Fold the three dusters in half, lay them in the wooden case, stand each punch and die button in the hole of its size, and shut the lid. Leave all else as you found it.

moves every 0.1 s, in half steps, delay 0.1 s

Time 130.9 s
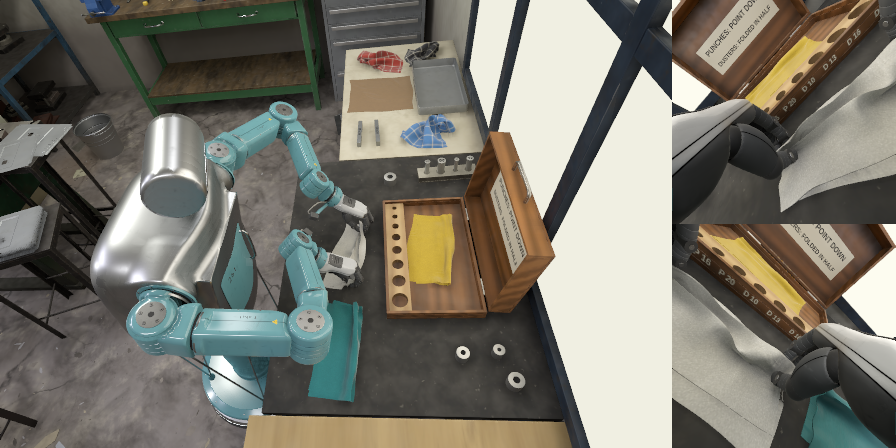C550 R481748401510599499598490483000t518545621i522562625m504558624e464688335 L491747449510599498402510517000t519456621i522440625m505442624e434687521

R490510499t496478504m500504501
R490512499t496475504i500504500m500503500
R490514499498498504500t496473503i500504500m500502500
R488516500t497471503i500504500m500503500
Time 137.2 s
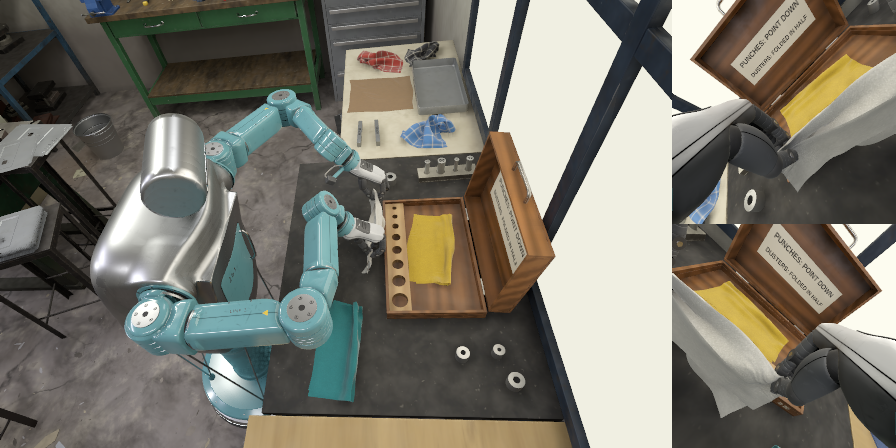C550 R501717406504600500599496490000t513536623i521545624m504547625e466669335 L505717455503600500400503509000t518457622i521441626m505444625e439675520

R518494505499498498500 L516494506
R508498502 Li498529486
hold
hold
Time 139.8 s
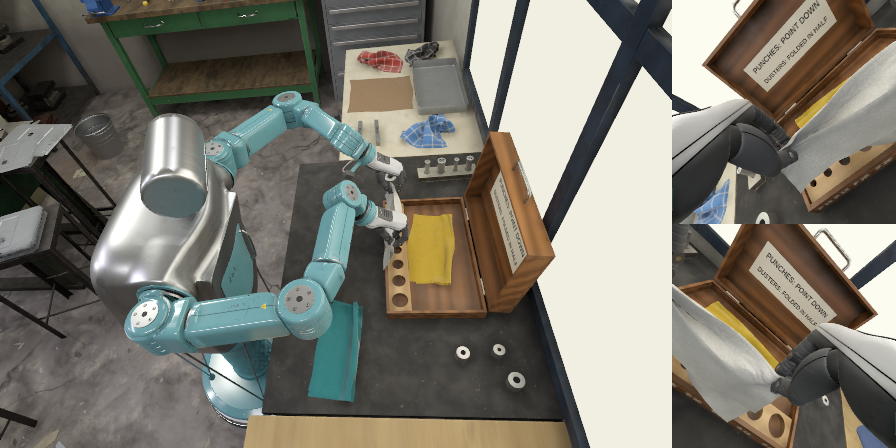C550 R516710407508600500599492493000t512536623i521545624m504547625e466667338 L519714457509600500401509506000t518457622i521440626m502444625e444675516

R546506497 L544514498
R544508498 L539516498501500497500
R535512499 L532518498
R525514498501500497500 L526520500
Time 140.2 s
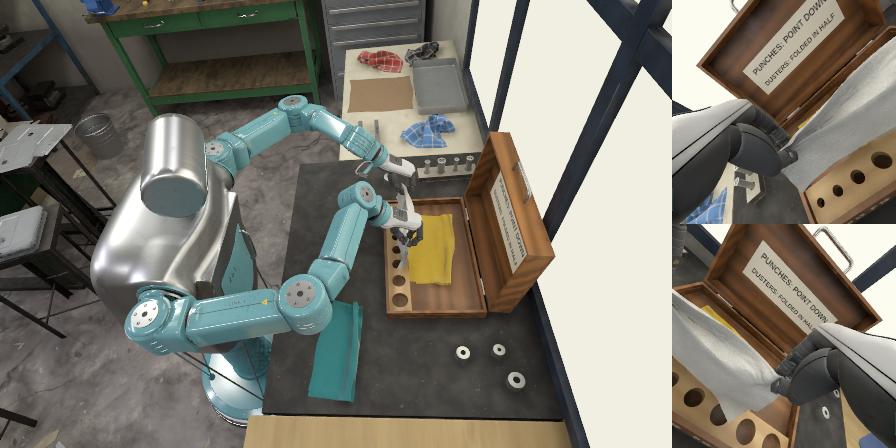C550 R525711407510600499599490493000t512537623i521545624m504547625e466667341 L528717457510600499401510506000t518457622i521440626m502444625e449677512

R514520500 L517526501
R507526500 L509530499
R503532501 L504532499e502508496
R502534499 L504532499e498504501
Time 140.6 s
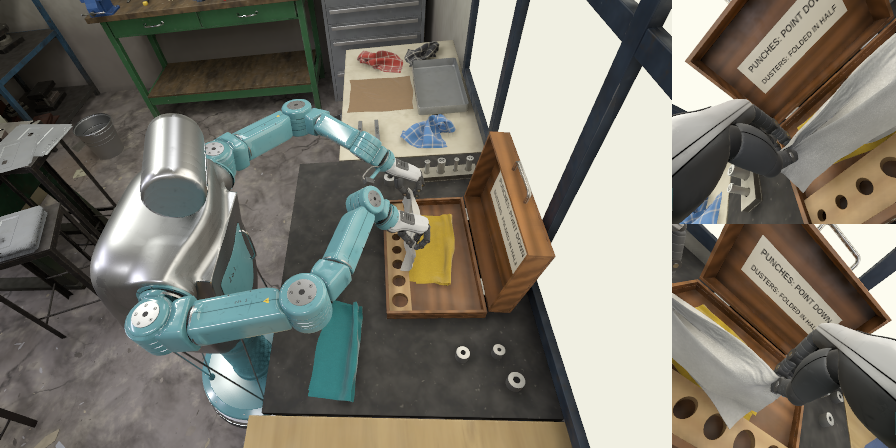C550 R529715407511599499599489493000t512537623i521545624m504547625e466670342 L532722456510599500401510506000t518457622i521440626m502444625e450679510

R500528500 L502528499
R500520500 L500520500
R500510500
hold
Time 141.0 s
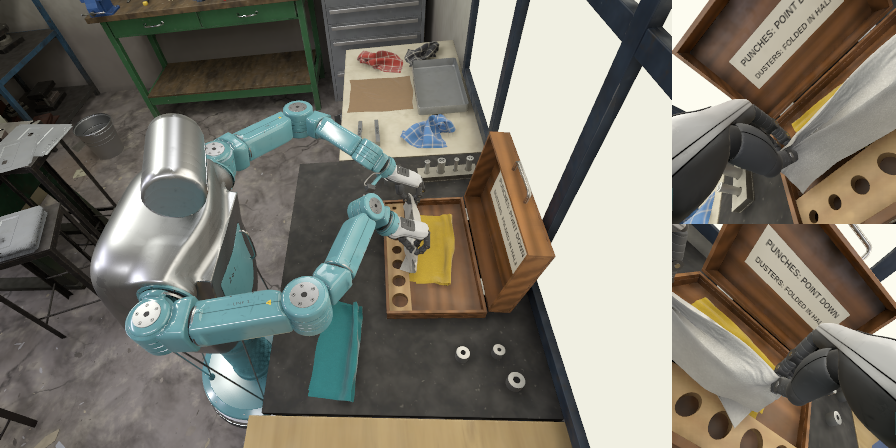C550 R529721407511599500599489493000t512537623i521545624m504547625e466673343 L532727456511599500401511506000t518457622i521440626m502444625e450681510

L500500500
hold
hold
hold
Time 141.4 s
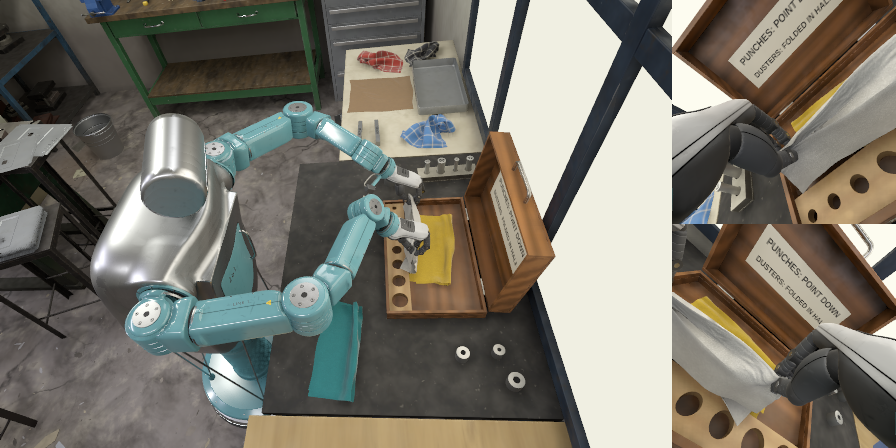C550 R529722407511599500599489493000t512537623i521545624m504547625e466673343 L532728456511599500401511506000t518457622i521440626m502444625e450681510

hold
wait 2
R500496500 L503498501
R502492499 L504496499
R504486499 L506492498
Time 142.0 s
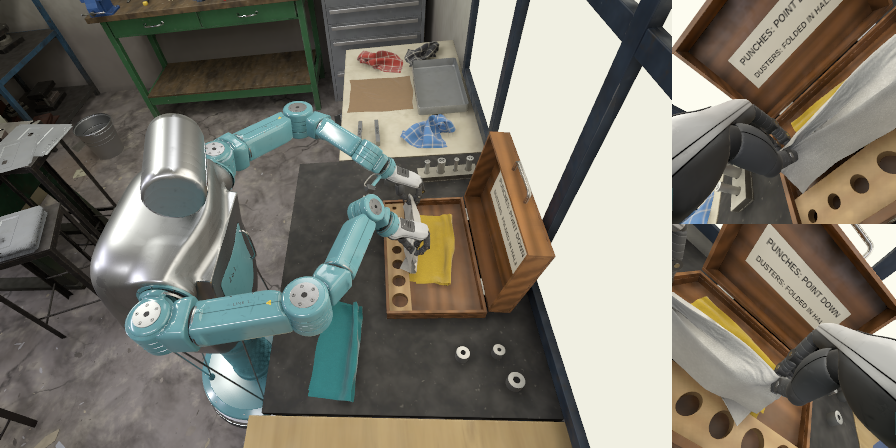C550 R529721407511599500599489493000t512537623i521545624m504547625e466673343 L532728456511599500401511506000t518457622i521440626m502444625e450681510

R509482499 L507490500
R510478501 L510490501
R513478501 L512492500
R517480501 L513494498
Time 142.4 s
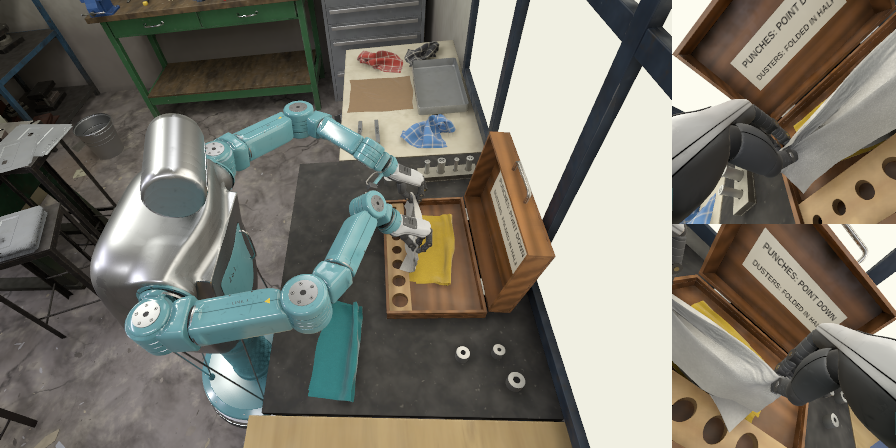C550 R531718407511599499599489493000t512537623i521545624m504547625e466671343 L534726456511599499401511506000t518457622i521440626m502444625e451680509

R519484500 L513496498499500498500
R519488500499500498500 L513498498
R519490500 L512500500501500497500m503513493
R517494501 L509500499
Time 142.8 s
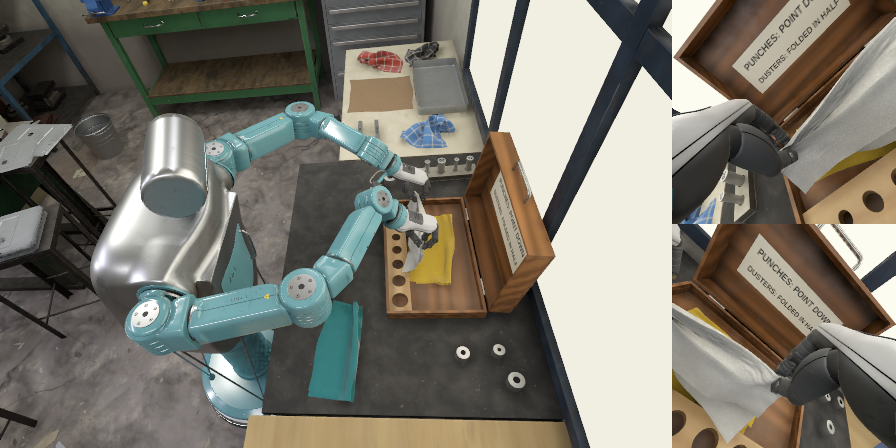C550 R534714407511599499599489493000t512537623i521545624m504547625e465669346 L537725456511599499401511506000t518457622i521440626m502444625e453680507

R513496501501500497500 L504500499
hold
L502500499
hold
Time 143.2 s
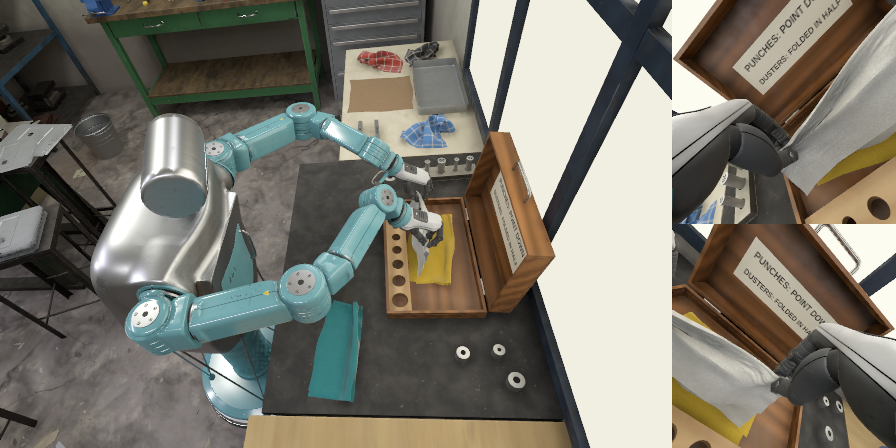C550 R537713407512599499599488493000t512537623i521545624m504547625e465669348 L538725456512599499401512506000t518457622i521440626m504444625e453680507

L500500500
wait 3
R500502500
R499506498 L500502500
R499512498 L500504500
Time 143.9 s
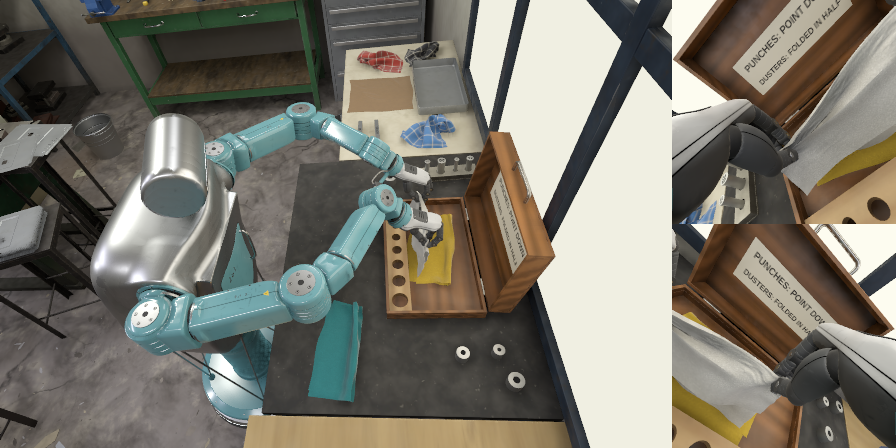C550 R537713407512599499599488493000t512537623i521545624m504547625e465669347 L538725456512599499401512506000t518457622i521440626m504444625e453680507

R499514498 L500506500
R497516499 L498506501
R494518499 L498506501
R493518500 L498508501
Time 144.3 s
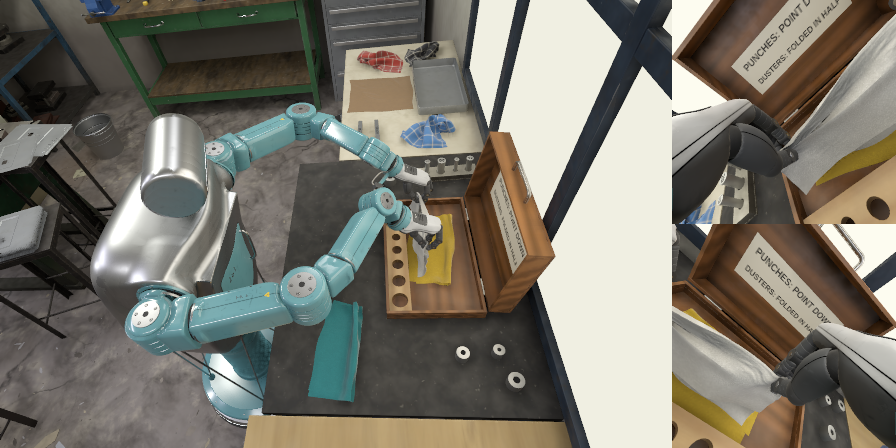C550 R537716406512599499599488493000t512537623i521545624m504547625e465670347 L538726456512599499401512506000t518457622i521440626m504444625e453681507

R493518500 L500508500
R493518500 L500508500
R493518500 L499508498
R490516499 L497508499
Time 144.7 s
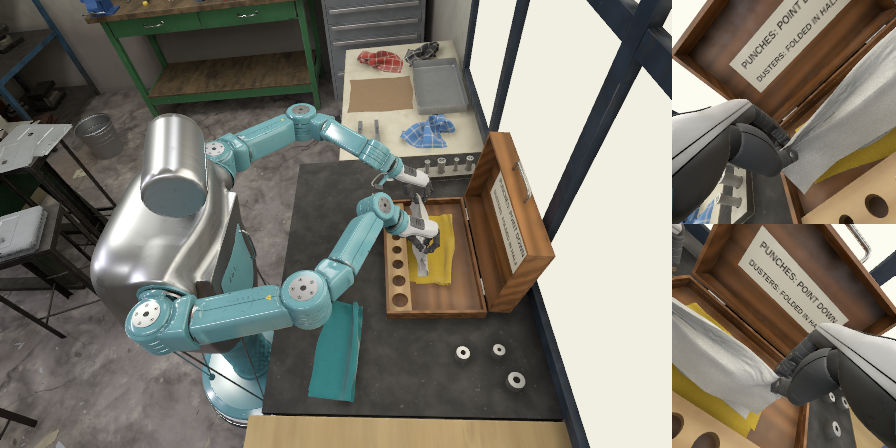C550 R535720406512599499599488493000t512537623i521545624m504547625e465672346 L538727456512599500401512506000t518457622i521440626m504444625e453681507

R488516500 L497508499
R490514499 L498508501
R490512499 L498508501
R493508500 L498506501
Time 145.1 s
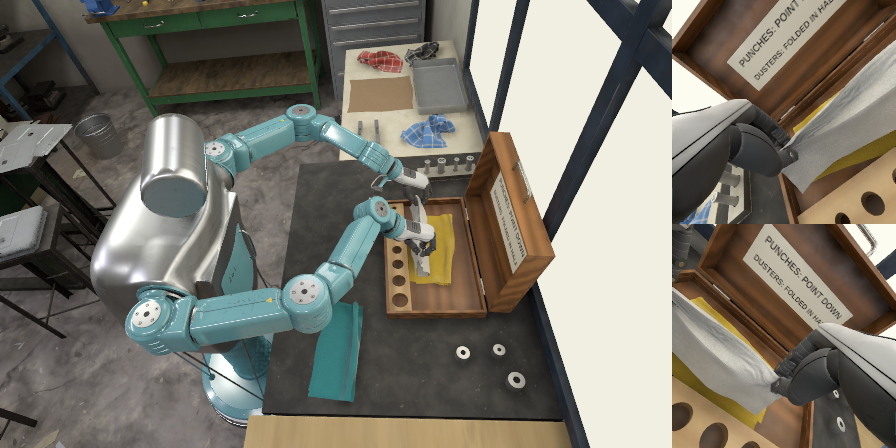C550 R533723406512599499599488493000t512537623i521545624m504547625e465674344 L537729456512599499401512506000t518457622i521440626m504444625e453682507

R494506502 L497504499
hold
hold
hold
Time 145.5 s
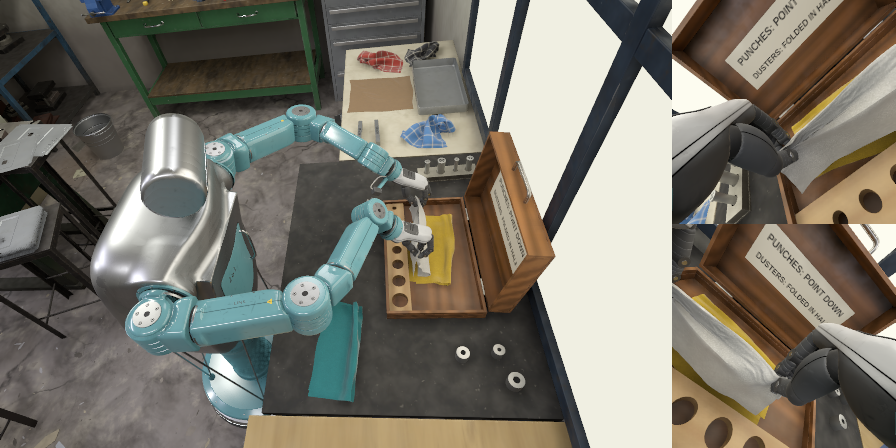C550 R532725407512599499599488493000t512537623i521545624m504547625e465674344 L537730456512599499401512506000t518457622i521440626m504444625e453683507

hold
hold
hold
R503502501 L504502499
R507504500 L507504500499502498500
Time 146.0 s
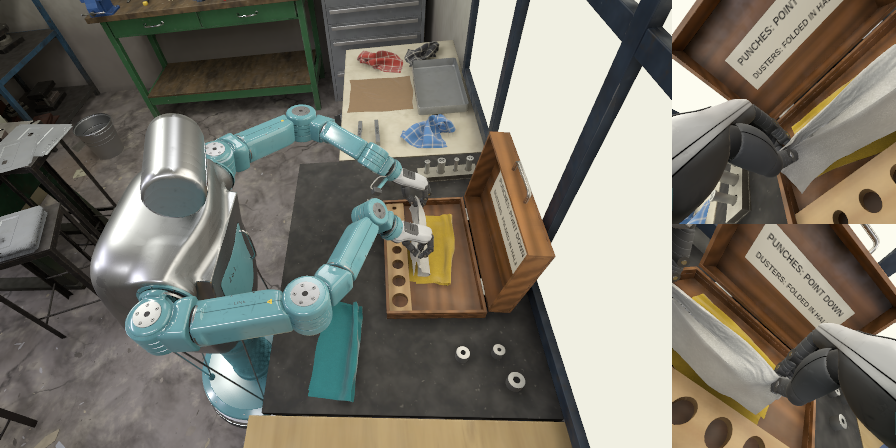C550 R532725406512599499599488493000t512537623i521545624m504547625e465674344 L537730456512599499401512506000t518457622i521440626m504444625e453683507

R513506498 L509508499
R518508498 L513510498499500498500
R519510497 L516512499
R522512497499500498500 L516512499
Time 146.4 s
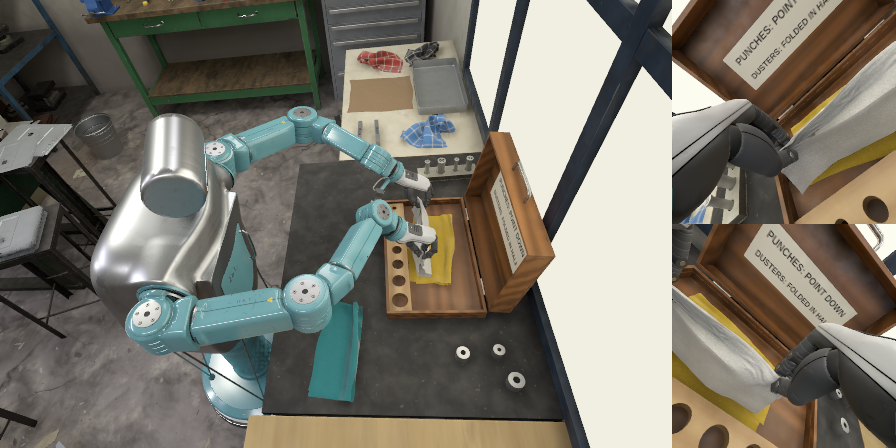C550 R535726406512599499599488493000t512537623i521545624m504547625e465675345 L540732455513599499401513507000t518457622i521440626m504444625e453683506

R523514499 L516512499501500497500
R523514499501498497500 L516512499
R522516497 L516512499
R521516499501500497500 L515510497499500498500
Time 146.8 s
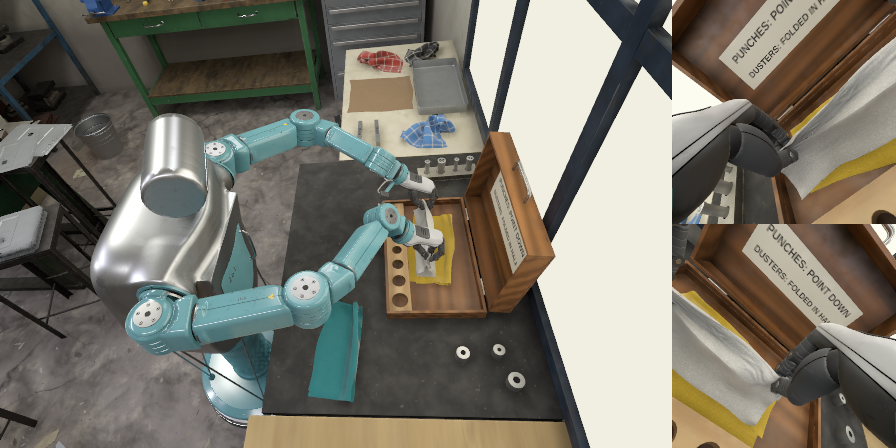C550 R540729406513599499599487494000t512537623i521545624m504547625e465677348 L543734455514599499401514507000t518457622i521440626m504444625e455685504

R520518501 L513510498
R521518499 L513510501501500497500
R519520500501500497500 L513510498501500497500
R518520498 L513510498
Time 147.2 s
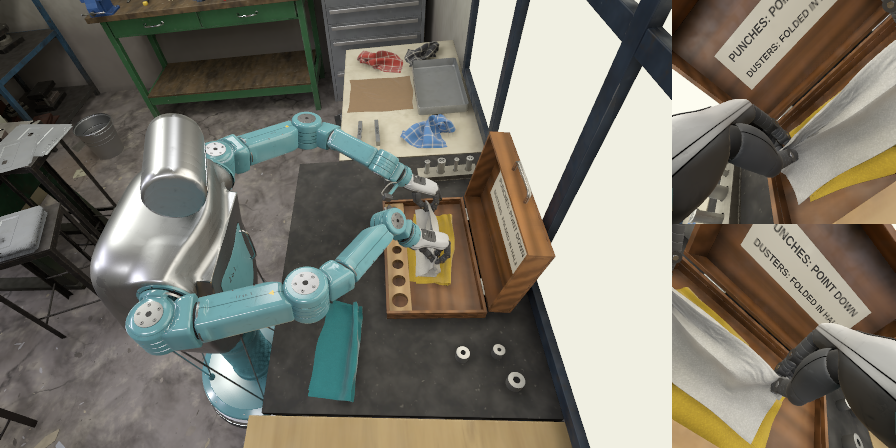C550 R544733406514599499599486494000t512537623i521545624m504547625e464679353 L546736455515599499401515507000t518457622i521440626m504444625e456686502

R519522500 L512512500499500498500
R518520498499500498500 L512512500
R514520500499500496500 L511512498501500497500
R512518500 L509510499
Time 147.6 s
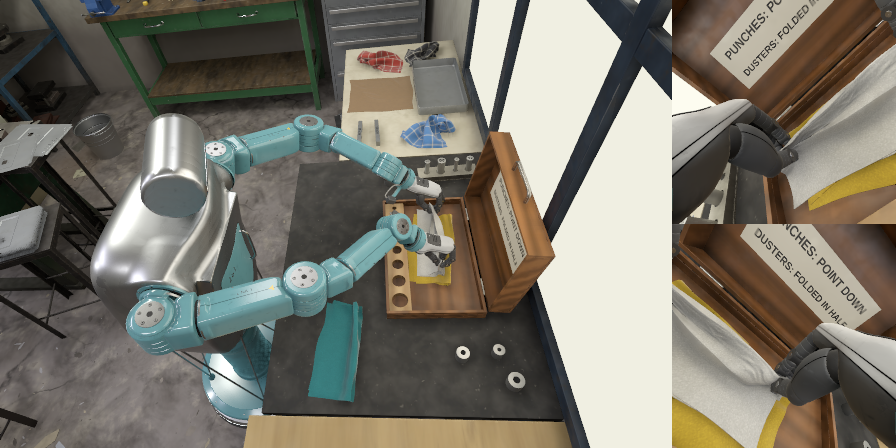C550 R548737405516599499599484494000t512537623i521545624m504547625e462682358 L549739455516599498402517507000t518457622i521440626m504444625e457687500

R509514499 L506508498
R504508499 L506506501
R503504501
R502502499
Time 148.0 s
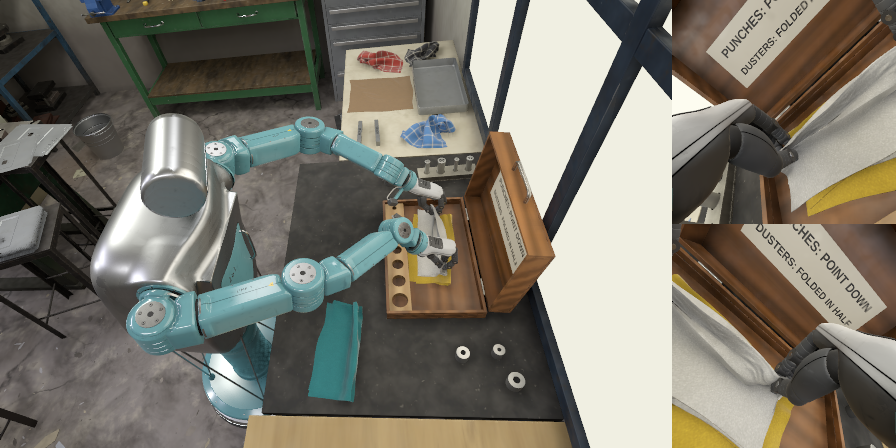C550 R549740405517599499598483494000t512537623i521545624m504547625e460684361 L550741455517599499402517507000t518457622i521440626m504444625e458688499

hold
hold
R503500501499500498500t507536482 L504500499t502469483
R506500501499502496500t506530487i498484491m501491494 L509500499t500477489i498523490m500510495
